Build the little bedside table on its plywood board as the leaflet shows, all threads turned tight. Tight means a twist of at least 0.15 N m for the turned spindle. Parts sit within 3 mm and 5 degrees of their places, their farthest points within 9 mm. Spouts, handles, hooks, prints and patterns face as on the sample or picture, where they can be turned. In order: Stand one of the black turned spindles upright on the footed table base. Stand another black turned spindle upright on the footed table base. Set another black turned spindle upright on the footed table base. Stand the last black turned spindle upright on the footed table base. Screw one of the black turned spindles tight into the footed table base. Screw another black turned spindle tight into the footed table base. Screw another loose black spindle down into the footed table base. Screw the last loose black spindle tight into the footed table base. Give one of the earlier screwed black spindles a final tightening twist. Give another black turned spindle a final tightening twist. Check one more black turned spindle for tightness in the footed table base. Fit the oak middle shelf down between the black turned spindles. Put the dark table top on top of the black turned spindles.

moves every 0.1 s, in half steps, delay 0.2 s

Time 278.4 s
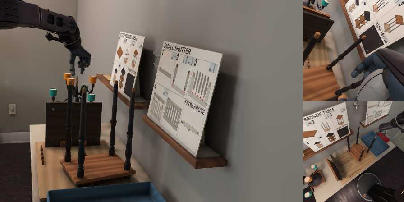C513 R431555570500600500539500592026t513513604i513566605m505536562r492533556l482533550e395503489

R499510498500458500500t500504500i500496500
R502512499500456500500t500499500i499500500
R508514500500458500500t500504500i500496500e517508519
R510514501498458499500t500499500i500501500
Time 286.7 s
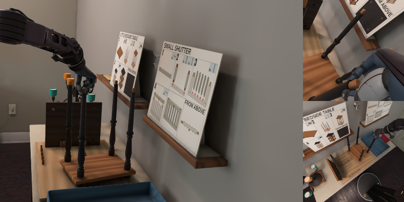C513 R438574570499600499564501577005t512528604i513554605m505537555r492533549l482533544e399514492

R499498502501610498500t501509497i501490497e538496563
R499498502501576498500t500503499i500497499m500499500l501500500
R499498502501526498500t500499500i500501500m500499501r500499501l500499501e509482519
R498500499500460500500t500498500i500504500
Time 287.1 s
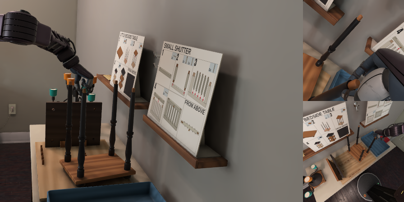C513 R439574570500600500599500517006t513527604i513553605m505538553r492534548l482534543e404514499

R496498499500412500500t500497500i500506500
R496498499500394500500
R498498499500394500500t500497500i500502500m500500502r500500501l500500501e473490463
R497498503502400501500t500497500m500500505r500500503l500500503
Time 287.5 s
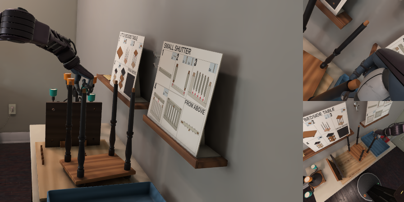C513 R438574570500600499589501545011t512524604i513558605m505537554r492533549l482533544e402513497

R501496504502410501500m500500505
R501498504502416499500m500500505l501499502
R501498502501410498500t500499500m500500504r500500502l501499502e510544507
R498498501500398500500l500500501
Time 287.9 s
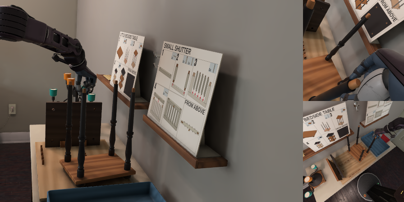C513 R438574569499600499545501590014t512521604i513559605m505537559r492533552l482533547e399511492

R496500501502388501500t500504500i499496500r500501503l500501502
R497498503502382501500
R497498503502398501500i500496500
R497498503502442501500t500504500i500499500l500500501
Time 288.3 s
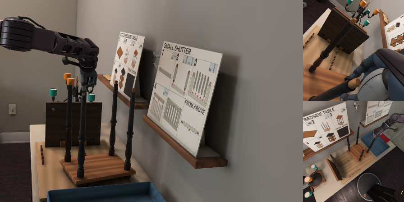C513 R439574569500600499478501598012t512522604i513557605m506537562r492533554l482533549e403519497

Ri500501500
Rt500503500
Ri501496499
R498500501498502499500t501506498i501490498m500500498r500500498l500500498
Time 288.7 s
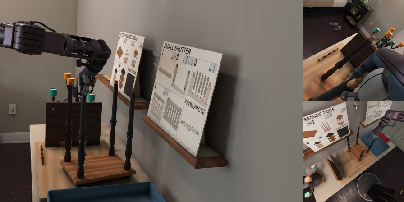C513 R439574570499600501445499584008t512525604i513556605m506537562r492534555l482533550e408522506

R497500503498524499500t502511496i502486496m500500497
R497500503498566499500r500500497l501500498
R498498501501600498500t502513496m500500497l501501498
R496498499501610498500t501513496r500500498e458478434
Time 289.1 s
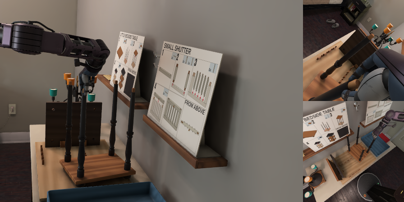C513 R439574570500600499454500589006t513527604i513553605m506537560r492534554l482533548e407522505

R498498499501608498500m500500497r499500498l500500498
R498500501500600500500t502511496i502488496r499500498l500500498
R497500503500596500500
R497498503502596501500i501487496m500500498r500500498l500500498
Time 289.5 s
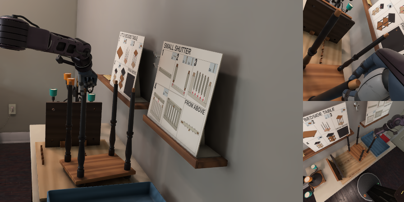C513 R438574569500600499524501597005t512528604i513554605m506537557r492534551l482534546e400518493

R499498504502598501500
R499498502501604498500
R499498502501612498500t502511497m500501498r500501498l500501499
R501498502501608498500e539488563
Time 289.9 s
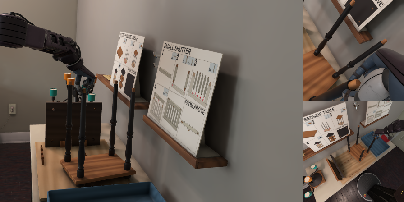C513 R438574570499600500577501563005t512527604i513554605m506537555r492534549l482534544e399516492

R501498502501572498500
hold
R498498499500508500500t502513496i502490497r500501499l500501499
hold
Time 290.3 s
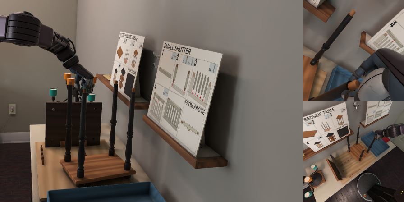C513 R439574570500600500600500510006t512526604i513552605m506538553r492534548l482535543e405515501

R498498501500500500500
R498498501r500501500
Rt500506499i500495499
R498500499500498500500t500499500i499500500r500499500e497488495
R498500499500468500500t500497500i500502500r500499500e486488477
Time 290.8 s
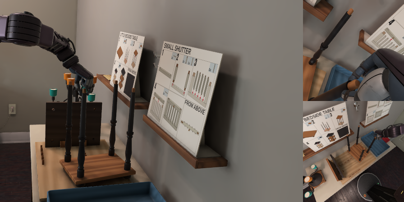C513 R439574570500600500600500509006t513526604i514553605m506538553r492536547l481536543e405515502

R496500499500426500500t500496500i500504500
R496500499500398500500
R496498499500394500500
R498498501500400500500t500498500m500499503r500500502l500498502e480490474
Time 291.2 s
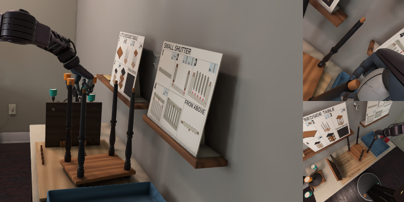C513 R439574570499600500592501539011t513523604i513556605m506538553r492535547l481536543e403514498

R499498504500406500500t500498500i500501500m500499504r500499503l500499502
R501498502501410498500m500499504r500499503
R499498502501408498500m500500503r500500503l500500501e507526506
R498498501502400501500i500501500m500500504r500500503l500500501
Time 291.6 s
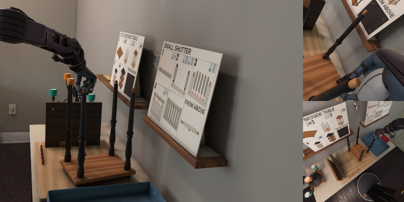C513 R439574569499600499549501587014t512521604i513558605m506537556r492534549l481534544e399513492

R496498501502390501500t500505500i499496500m500500505r500500505l501498506
R497498503502384501500
R496500505502390501500t500505500i500498500l501499504
R496498505502426501500t500504500i500501500
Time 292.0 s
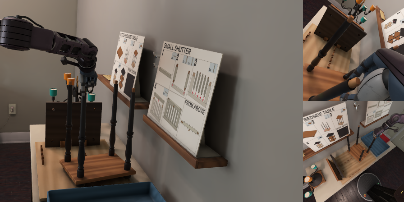C513 R439574569500600499484501599012t513522604i512558605m506536561r492534554l482533548e402518496

R496498501t500504500
Rt500500499i500499500
Rt500504499i501493499m500500499l500500499
R498500501498502499500t501508497i502489497m500500497r500500498l500500498
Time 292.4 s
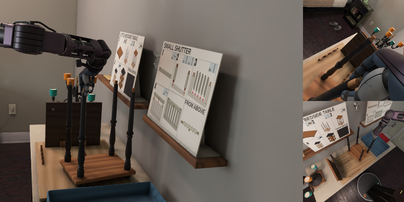C513 R439574569500600501445499584008t513526605i512558605m506537562r492534555l482533550e408522505

R499500504498512499500t501512497i502486496
R499500504498550499500t501510497i501489497m500500497r500500497l501500498
R498498501501590498500m500500497l501500498e464484436
R498498499501610498500t501511496r500500498
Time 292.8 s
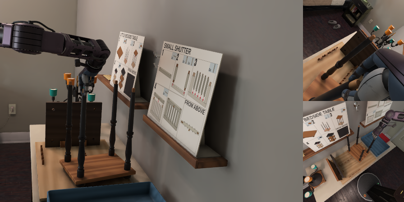C513 R439574569500600500450500587005t513527604i513554605m506537560r492534553l482533548e408522505

R498500499500610500500t501512496i502488496m500500497r500500498l500500498
R499500502500602500500r500500498l500500498
R499500504500594500500t501510497m500500497r500500498
R497500503501592498500
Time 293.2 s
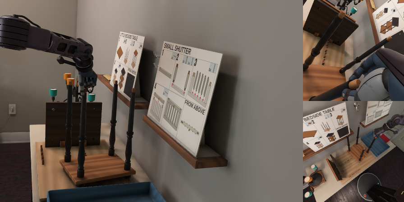C513 R438574569500600499518501598005t513528604i513554605m506537556r492534551l483533546e401518494

R499500502502594499500r500501498l500501498
R499500502502600499500t502511496m500501499
R501498502500606500500
R501498502500608500500t502509497i501490497e536496556
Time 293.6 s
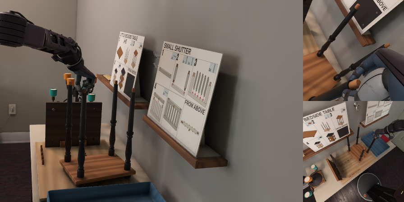C513 R438574569500600499572501570005t512528604i513554605m506537554r492534549l482533544e399516491

R502498501501578498500t500503499i500496499
R500498500501530498500t499499500i500501500m500499501l500500501
R498498499500468500500t499498500i500504500
R496500499500420500500t500497500i500505500e471496456
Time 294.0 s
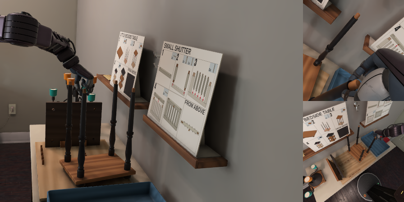C513 R439574570500600500598500518007t513526604i513554605m506538553r492535548l482534543e404516499

R497500497500398500500t500498500
R496498499500398500500t500497500i500501500r500500501e474486466
R497498503502402501500t500497500m500500504r500499504l500500502
R501496504502408501500m500500505
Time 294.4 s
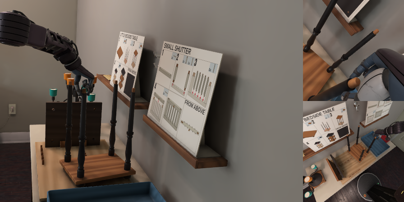C513 R438575569499600499578501562011t512524604i513559605m506537554r492535548l482534544e400515493

R501498502502412499500r500500503l500500502
R499498502502406499500t500498500i499500500m499500503r499500503l500500502e516536517
R498498501502394501500t500500501m499500504r499500503l500499504
R497498503502386501500t500504501i499497501
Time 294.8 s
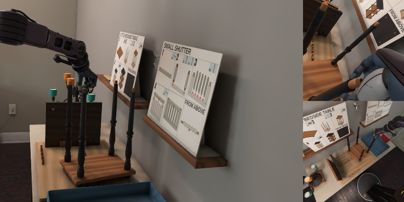C513 R439574569500600499528501596014t512521604i513558605m506537559r492534552l482534546e399514492

R496498505502384499500i500496500r500500502
R496498505502408499500t500506500i500495500
R497498503500452500500t500506500i501494500
Rt500506500
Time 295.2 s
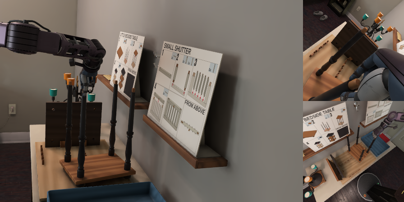C513 R439574569500600500456500590010t512524605i512556605m505536562r491534555l482533550e405521501

Rt500502499i500499499
R496500499t501507498i501494498m500500499r500500499l501500499
R496500501500504500500t502511496i502488496m500500497r500500497l501500498
R498500501500530500500t502514495i502485495
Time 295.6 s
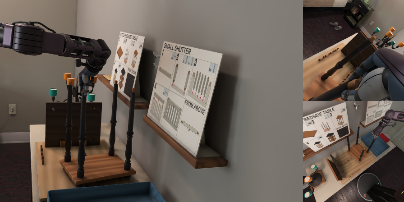C513 R439574569500600500445500584007t512526605i513555606m505537562r492534556l482533550e408522506

R496500501498572499500m500500497l501500498e473486447
R496498499499602498500m500500497r500500498l501500498
R496498499501610498500t502514496i502487496r500500498
R498500501501606498500m500500497r500500498l500500498
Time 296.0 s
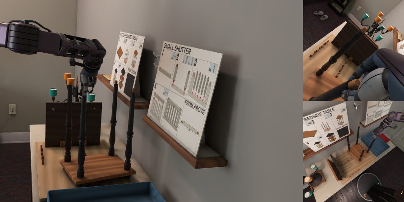C513 R439574569500600499472501596005t512527604i513553605m505537559r492534553l483533548e405521501

R498500501500598500500e477472471
R497498503500594500500m500500498r500500498l500500498
R497500503502594501500m500500498r500500498
R497500503502596501500
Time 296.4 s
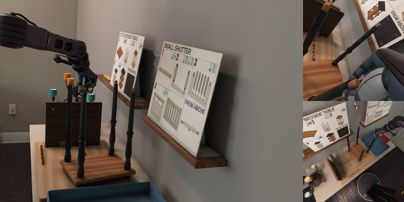C513 R439574569500600499540501592005t512528604i513554605m505537556r492533551l482533546e399517492

R499498502501602498500
R499498502501610498500m500501498r500501499l500501499
R499498502501596498500e533498553
R499498502501558498500
